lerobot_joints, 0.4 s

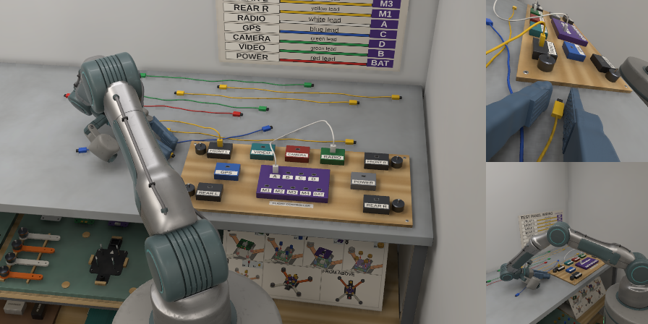R joints -11 61 72 -34 109 -32, 535 -35 800, -65 -67 -36, -74 67 10, 20. Torso joints 27. Base. Camera -881 94 1964, 74 -17 -65, -24 -97 -3
{"j1.pos": -11.2, "j2.pos": 61.0, "j3.pos": 71.6, "j4.pos": -34.1, "j5.pos": 108.8, "j6.pos": -32.0, "grip.pos": 23, "t1.pos": 26.6, "forward.pos": 0.0, "left.pos": 0.0, "turn_left.pos": 0.0}

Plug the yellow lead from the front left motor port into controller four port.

{"j1.pos": -11.2, "j2.pos": 61.6, "j3.pos": 71.2, "j4.pos": -34.1, "j5.pos": 108.8, "j6.pos": -31.8, "grip.pos": 0, "t1.pos": 26.4, "forward.pos": 0.1, "left.pos": 0.0, "turn_left.pos": 0.0}
